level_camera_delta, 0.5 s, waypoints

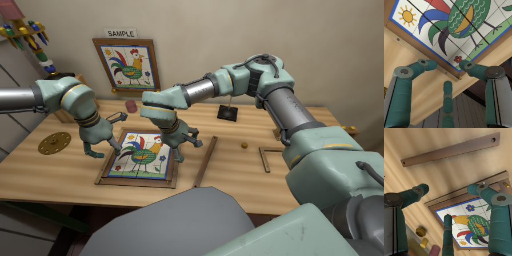R -34 464 339, 19 96 22, -87 27 -41, 77, tips 0 -46 147, 40 23 147, -41 23 147. L -297 470 325, 0 100 0, 92 0 -38, 46, tips 0 31 147, 27 -16 147, -27 -15 147. Base. Head -21 47. Camera 570, 0 73 68, 100 0 0

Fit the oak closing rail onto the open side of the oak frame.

R692516557488426499500t500500500i500500500m500500500 L651498507500500500501t500500500i500500500m500500500 B500500500
